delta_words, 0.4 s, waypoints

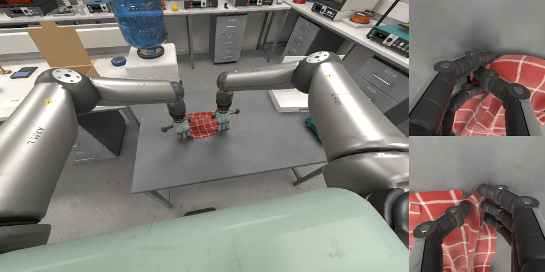R 93 631 497, 1 100 0, 29 0 -96, 11, tips 0 -16 145, 23 10 146, 0 13 146, -23 16 146. L -118 631 436, 0 100 1, -42 -1 91, 0, tips 0 4 144, 23 12 141, 0 -12 147, -23 8 141. Base. Head -10 55. Camera 1429, 0 82 57, 100 0 0

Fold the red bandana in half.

R right 1 down 5 tipaway 0 close 11t500507500i500492500m500493500r500495500 L down 4 near 1 tipaway 0 open 1t500478486i500500500m500519493r500501499 B500500500
